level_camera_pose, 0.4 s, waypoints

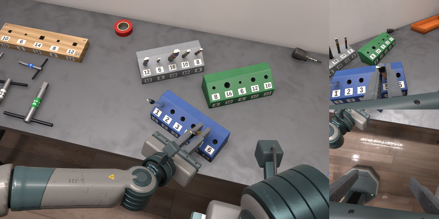R 104 551 60, 0 100 0, 97 0 -25, 128. L 86 768 370, 58 43 70, 77 0 -64, 11. Camera 870, -1 87 49, 100 1 0
R526638265500600500597500475128 L521692343558543570577500436011

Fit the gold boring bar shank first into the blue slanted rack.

L522694344558542570577500436000
